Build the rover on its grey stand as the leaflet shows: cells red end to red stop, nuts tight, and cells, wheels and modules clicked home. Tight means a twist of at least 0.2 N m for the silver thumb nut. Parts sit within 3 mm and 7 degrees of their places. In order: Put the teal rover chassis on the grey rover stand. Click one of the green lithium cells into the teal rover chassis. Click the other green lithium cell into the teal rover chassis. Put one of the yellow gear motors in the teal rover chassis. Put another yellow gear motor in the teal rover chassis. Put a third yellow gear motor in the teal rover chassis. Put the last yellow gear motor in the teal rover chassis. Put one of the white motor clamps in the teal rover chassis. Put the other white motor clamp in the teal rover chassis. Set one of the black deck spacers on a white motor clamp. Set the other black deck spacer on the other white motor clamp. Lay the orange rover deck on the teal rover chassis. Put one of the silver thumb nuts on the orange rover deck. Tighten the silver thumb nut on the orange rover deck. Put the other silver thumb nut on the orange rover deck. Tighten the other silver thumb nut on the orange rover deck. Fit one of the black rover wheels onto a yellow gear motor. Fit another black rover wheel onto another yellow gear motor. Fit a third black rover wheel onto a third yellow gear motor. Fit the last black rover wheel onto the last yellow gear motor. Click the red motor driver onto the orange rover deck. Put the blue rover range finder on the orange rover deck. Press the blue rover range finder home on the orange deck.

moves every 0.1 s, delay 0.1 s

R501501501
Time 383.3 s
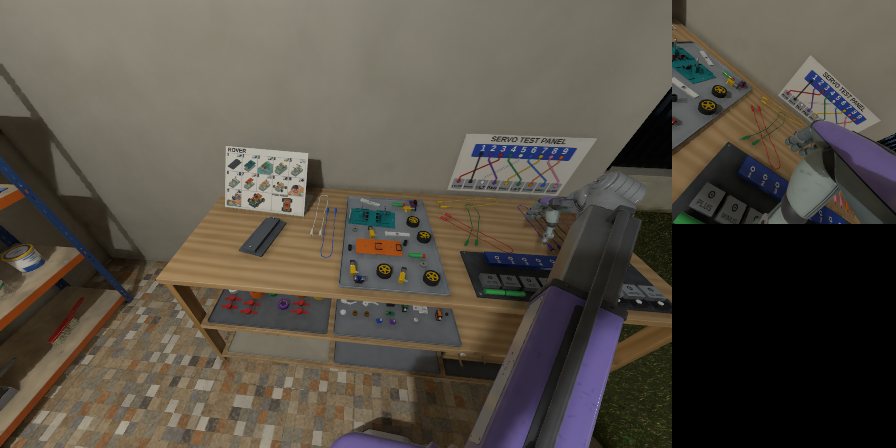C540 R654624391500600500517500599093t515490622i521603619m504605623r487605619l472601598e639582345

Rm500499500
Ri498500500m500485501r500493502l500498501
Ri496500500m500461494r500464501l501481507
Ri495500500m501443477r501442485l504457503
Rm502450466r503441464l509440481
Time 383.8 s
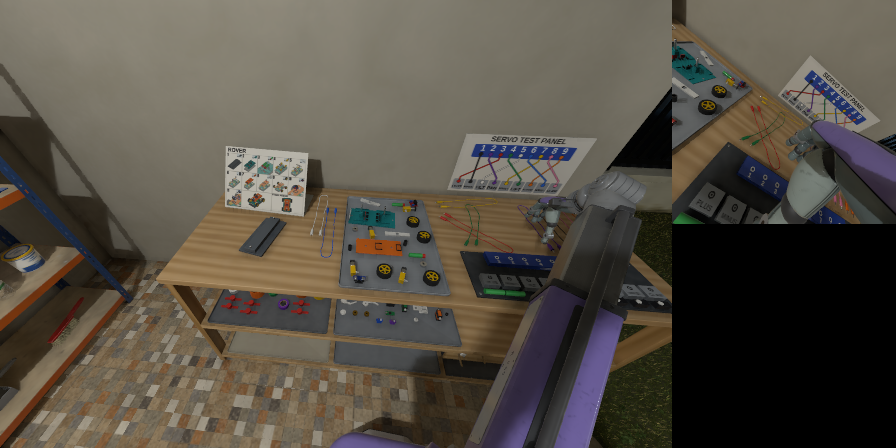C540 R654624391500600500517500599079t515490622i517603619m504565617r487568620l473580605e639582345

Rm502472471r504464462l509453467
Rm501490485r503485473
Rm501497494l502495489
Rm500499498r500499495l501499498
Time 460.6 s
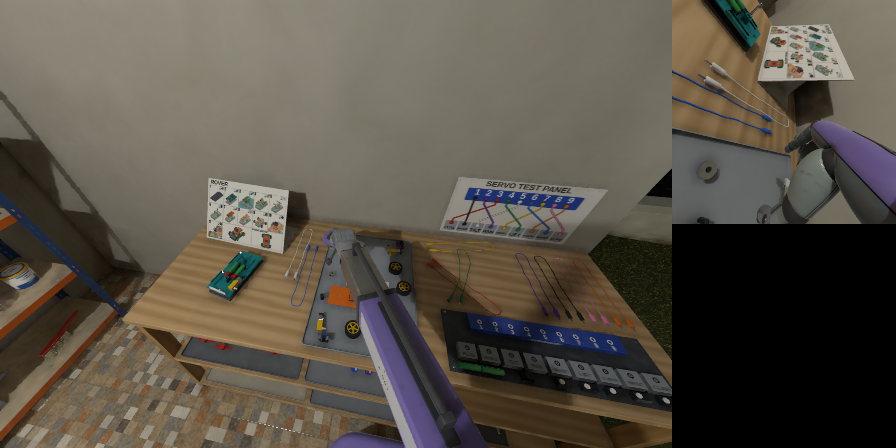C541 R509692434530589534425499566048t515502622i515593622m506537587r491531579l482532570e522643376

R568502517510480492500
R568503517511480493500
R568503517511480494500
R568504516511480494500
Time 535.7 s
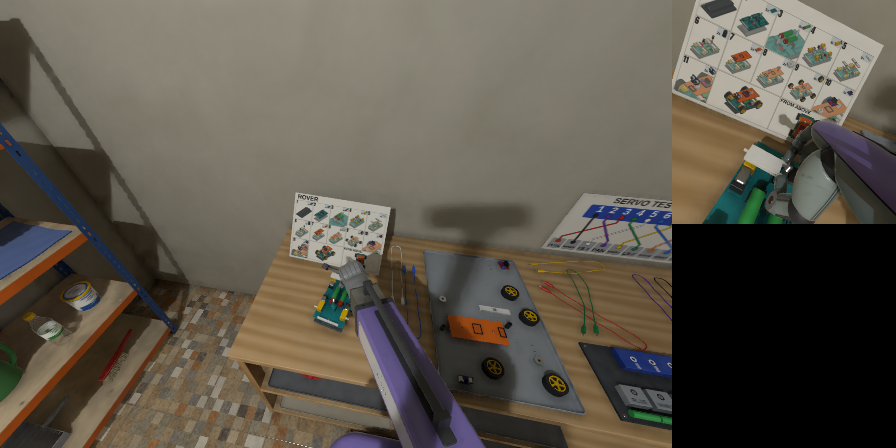C541 R508703400476597506540504591003t518530604i519561604m507534579r492529571l483531563e519648345

R501505499
R501505499
R501504499
R500503499
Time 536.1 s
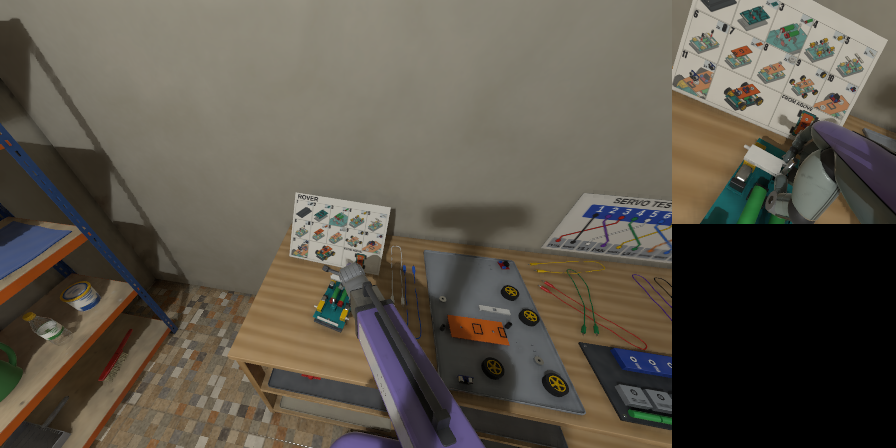C541 R509705400476597506540504591003t518530604i519561604m507534579r492529571l483531563e519650345

R500503499
R501503499
R501502499
R501502499
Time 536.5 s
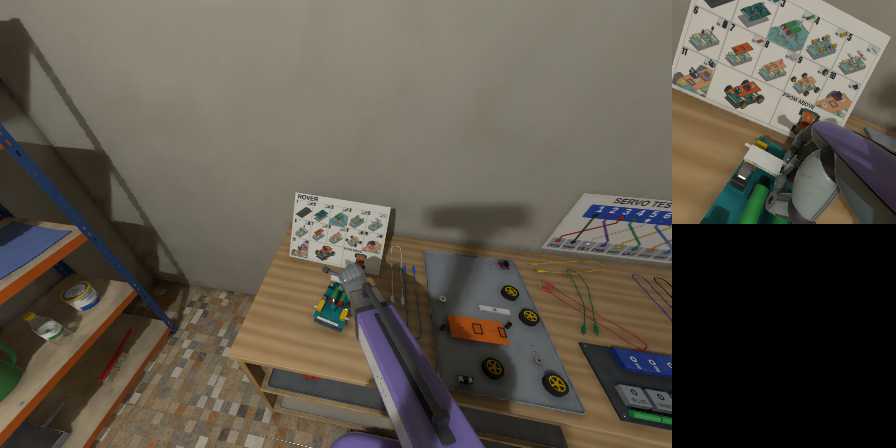C541 R508706400476597506540504591003t518530604i519561604m507534579r492529571l483531563e519651345

R501503499
R501503499
R501502499
R500501499
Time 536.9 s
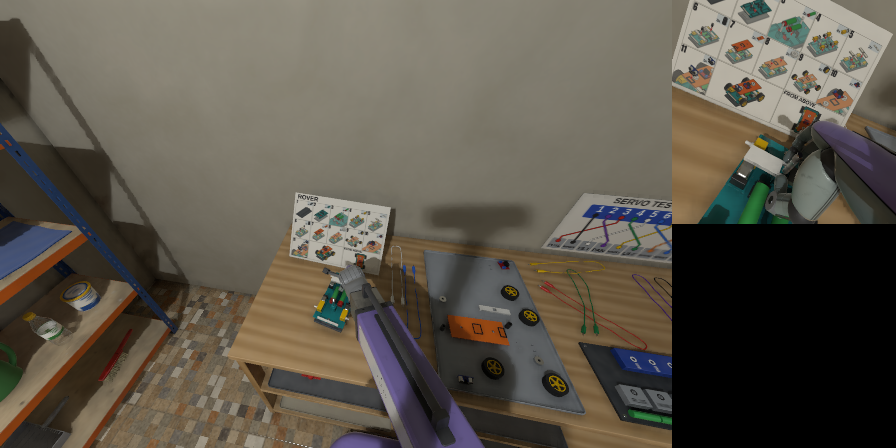C541 R509708400476597506540504591003t518530604i519561604m507534579r492529571l483531563e519652345

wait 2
R501500499t499501499i500498499
Rt500501500i500499500r500500499
Rt500499500i500501500r500500501l500500501
Rr499500500l499500500
Ri500501500r500500499l501500500
Rt500499500i500501500r500500499l501500500
Rt500497500i500502500
Rt499493501i499506501m500500501r500500501l500500501
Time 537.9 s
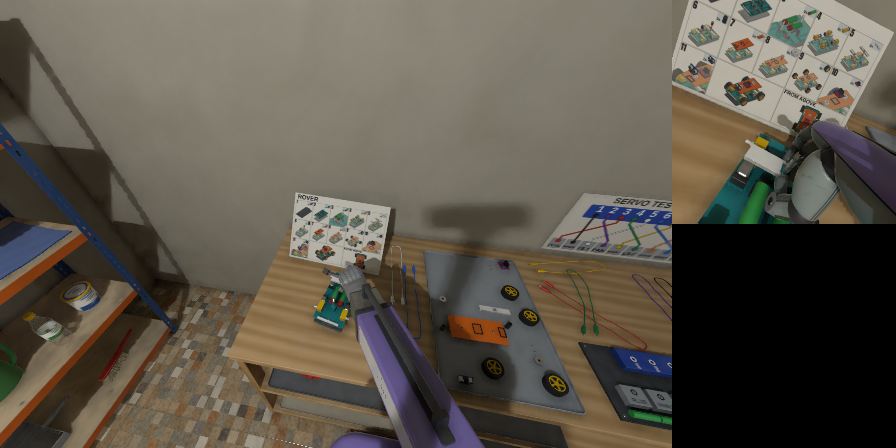C541 R509708400476597506540504591005t518528604i519563604m507534579r492529571l483531563e519652345

Ri499508501m500501504r500501503l500501502
Rt500498500m500501505l500502504
Rm500501505r499501503l500502504
Rt500502499m500501503r499501503l500501502
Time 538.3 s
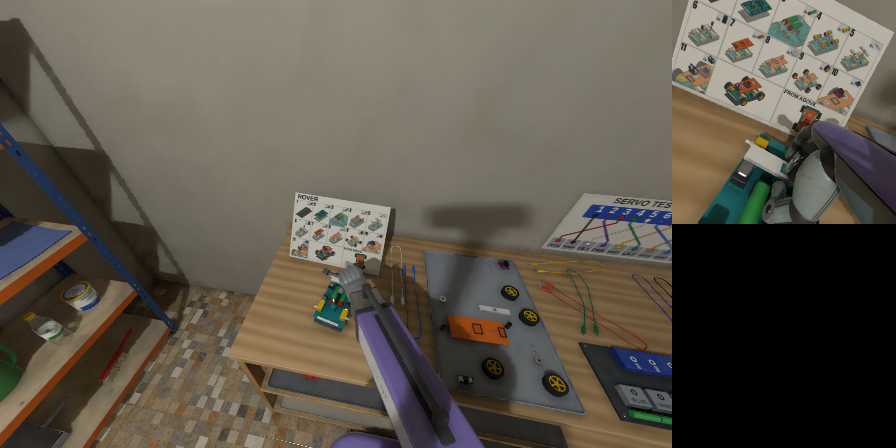C541 R509708400476597506540504591015t517522604i518571605m507535583r492530574l482532566e519652345

Rm500501503r499501503l500500502
Rl500500502
hold
R501490499l500500502
R501479499
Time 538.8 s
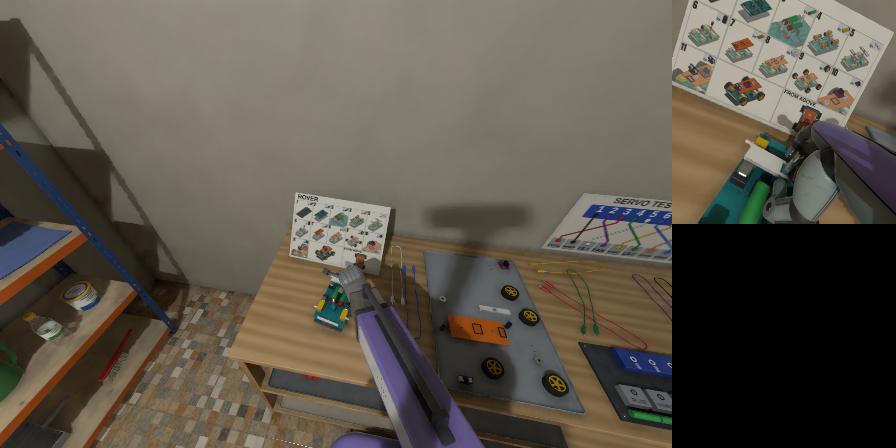C541 R509707400476597506540504591014t517524604i518571605m507536586r491531578l482532569e519651345

R501471500
R501468500i500501500
R514473497500508500500
R531483492500517500500
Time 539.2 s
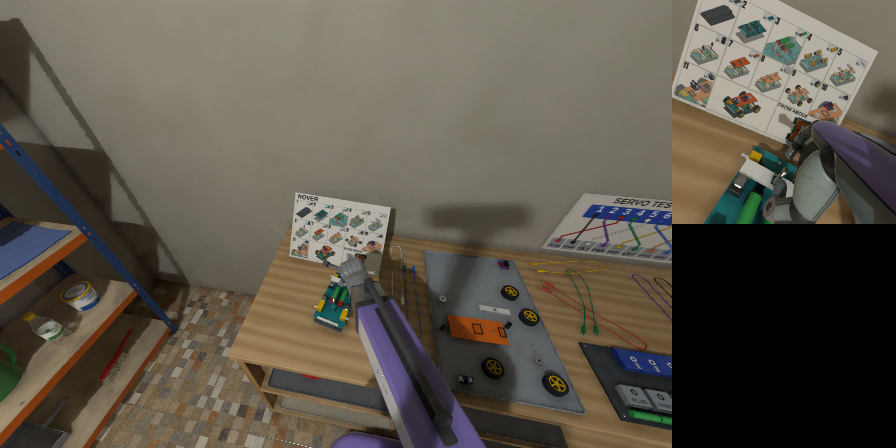C541 R510696399476597507544504590015t517524604i518572606m507536586r491531578l482532570e520642345

R545494489500525499500
R552500487500529498500
R554503487500531498500
R556504486499532498500
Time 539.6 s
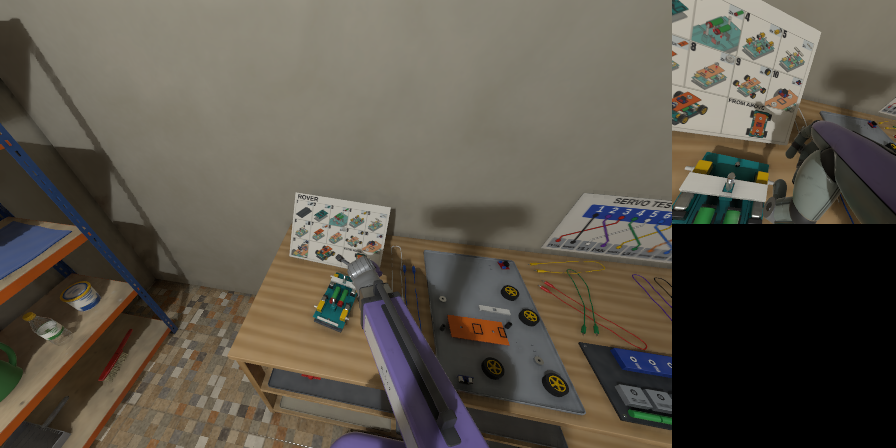C541 R530695395481597515574504567015t517524604i518572606m507536586r491531578l482532570e526641341

R555504486499531498500
R556504486499532498500
R555505487499532498500
R555505487498532499500
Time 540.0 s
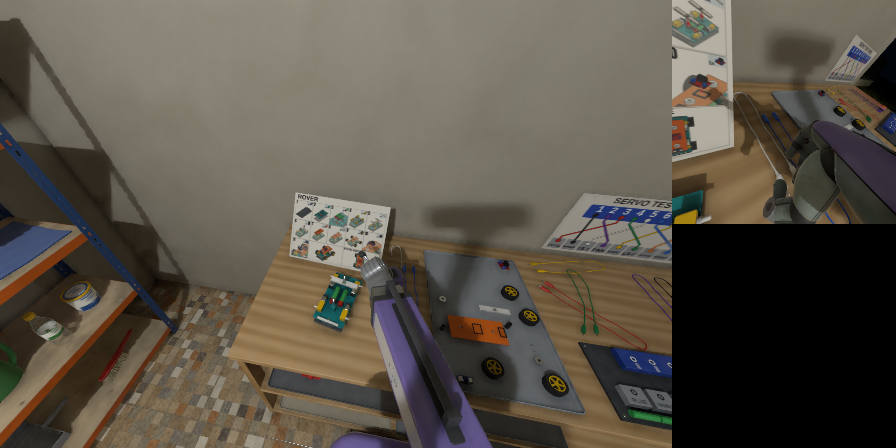C541 R552696391490597520595503530015t517524604i518572606m507536586r491531578l482532570e535642343

R556505487498531499500
R555504487498531499500
R555504487498531499500
R556504487498532499500
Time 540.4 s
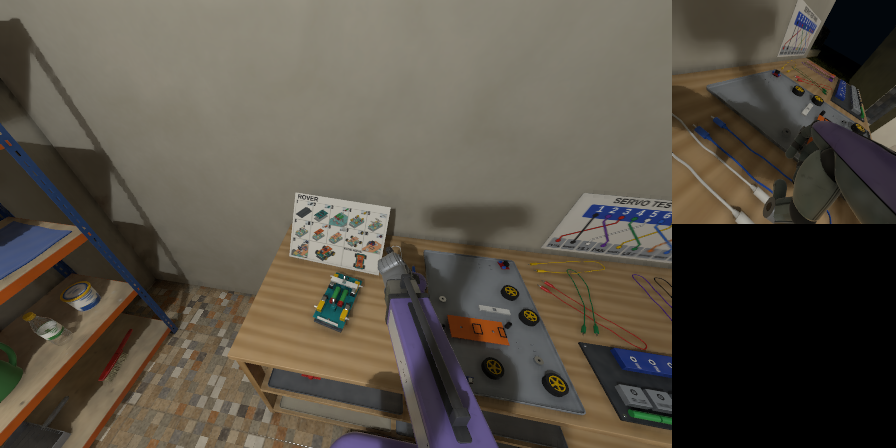C541 R574698386499598520599504487015t517524604i518572606m507536586r491531578l482532570e547643350

R556505488498532499500
R556505488498532499500
R556505488498532499500
R556505487497532500500
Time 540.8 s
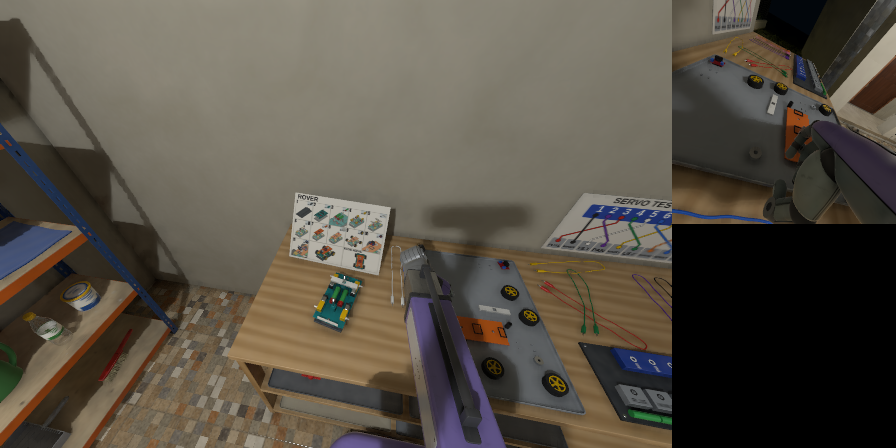C541 R597700381507598517584503446015t517524604i518572606m507536586r491531578l482532570e564645359

R555505488498531500500
R555504488498531500500
R555505489498531500500
R554506490498531501500
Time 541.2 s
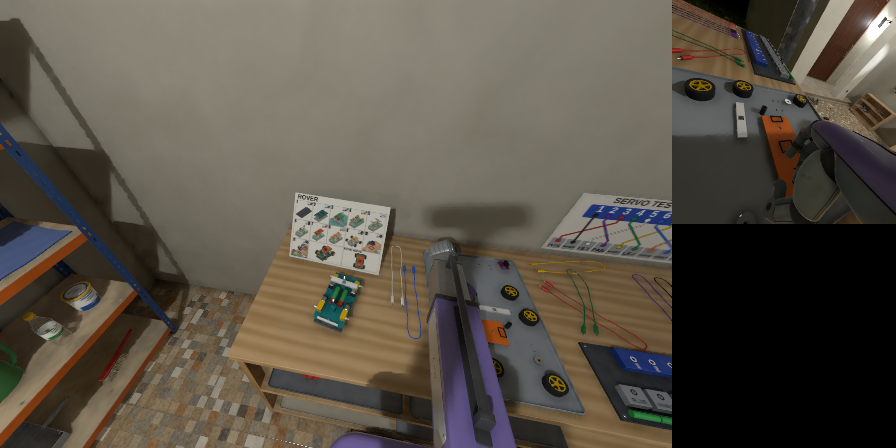C541 R619702376512599510554502416015t517524604i518572606m507536586r491531578l482532570e587647368

R553507491499531501500
R552508493499530501500
R550511496499529501500
R544513499499528501500
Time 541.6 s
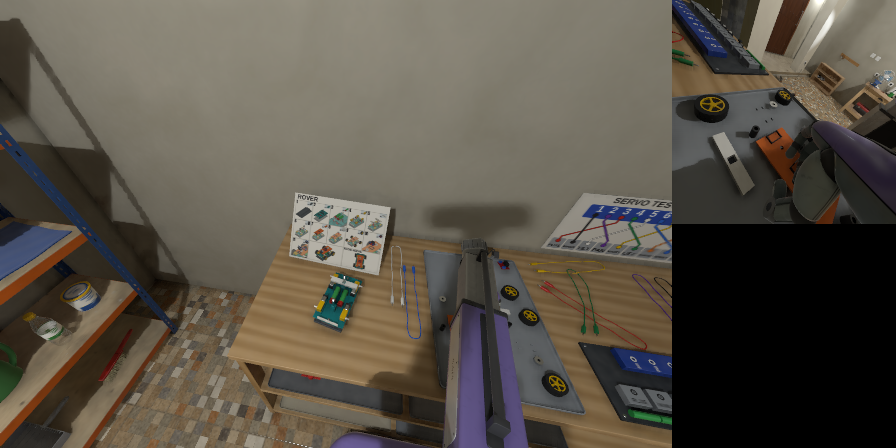C541 R640705374513599503514501401015t517524604i518572606m507536586r491531578l482532570e614651376

R535515503499524501500
R526516508499520500500
R515516510500514500500
R507513510501508500500
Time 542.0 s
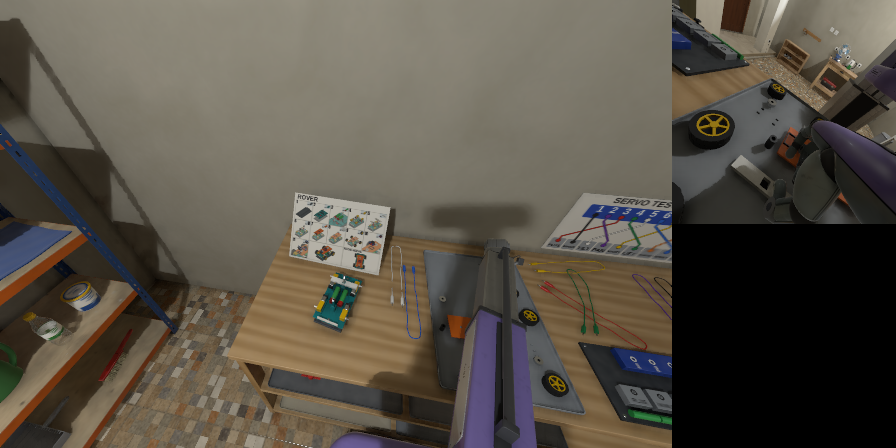C541 R651712376512599498484500401015t517524604i518572606m507536586r491531578l482532570e632657383

R502508507501504500500
hold
hold
hold
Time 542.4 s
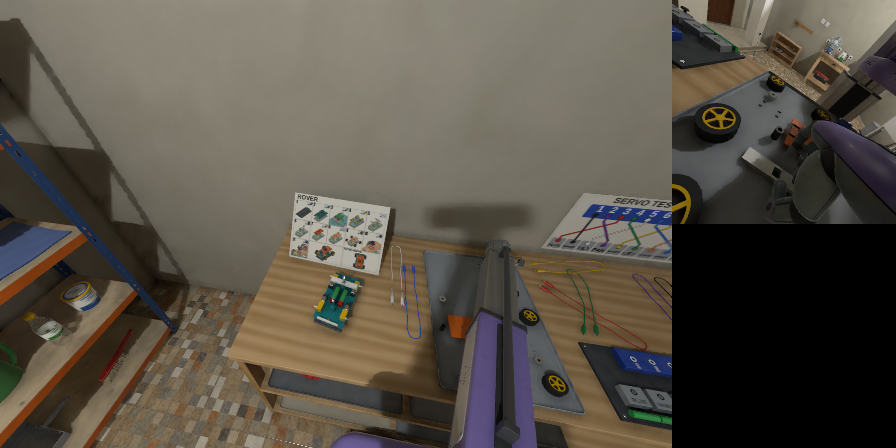C541 R651714378512599498481500402015t517524604i518572606m507536586r491531578l482532570e634659385

hold
R500500499
R500502499
R500504498
R500505498
R500506498
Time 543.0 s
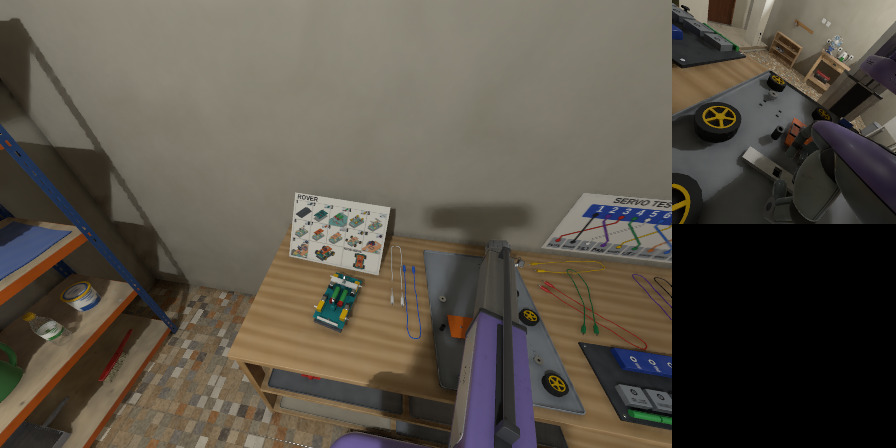C541 R651715378512599498481500402015t517524604i518572606m507536586r491531578l482532570e634660385

R500506498
R500506499
R500505499
R500505499
